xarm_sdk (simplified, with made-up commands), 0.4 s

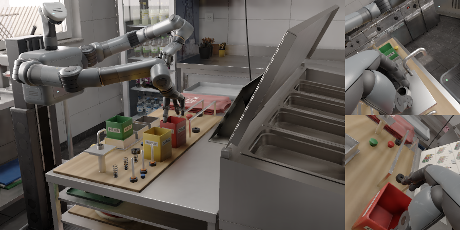R 713 -39 139, 0 1 -100, 13 99 1, 96, tips 17 -13 122, 29 106 123, 6 107 125, -13 40 66. L 513 289 275, -21 -1 -98, 13 99 -4, 15, tips 17 -32 123, 25 -62 124, 6 -65 124, -14 -42 56. Base. Camera 1390 -1450 649, -41 86 -31, 90 43 -2
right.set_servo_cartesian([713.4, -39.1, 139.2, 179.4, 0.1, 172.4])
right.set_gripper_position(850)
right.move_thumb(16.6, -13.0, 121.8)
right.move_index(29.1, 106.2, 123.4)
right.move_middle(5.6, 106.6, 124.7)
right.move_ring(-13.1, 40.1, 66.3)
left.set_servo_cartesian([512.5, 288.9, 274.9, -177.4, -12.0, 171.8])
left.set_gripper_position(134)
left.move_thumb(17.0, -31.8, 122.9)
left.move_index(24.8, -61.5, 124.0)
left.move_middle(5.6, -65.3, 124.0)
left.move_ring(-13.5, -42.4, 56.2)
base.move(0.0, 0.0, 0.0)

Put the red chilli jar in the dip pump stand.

right.set_servo_cartesian([714.0, -38.5, 116.4, 179.5, 0.3, 172.5])
right.move_thumb(16.7, -13.2, 121.7)
right.move_index(28.9, 106.1, 123.1)
right.move_middle(5.6, 106.5, 124.6)
right.move_ring(-13.3, 40.3, 65.5)
left.set_servo_cartesian([512.5, 288.9, 275.6, -177.4, -12.0, 171.8])
left.set_gripper_position(2)
left.move_thumb(21.0, -60.4, 111.0)
left.move_index(23.9, -48.5, 119.5)
left.move_middle(5.6, -49.4, 116.4)
left.move_ring(-13.4, -42.5, 56.1)
